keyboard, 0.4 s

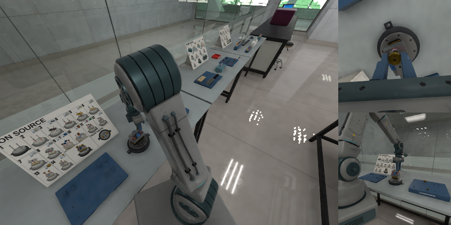R -174 559 439, 1 100 1, 54 0 -84, 23. Base. Camera 699, 0 71 70, 100 0 0

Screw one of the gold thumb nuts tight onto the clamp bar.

> s1 e43 j1 x8
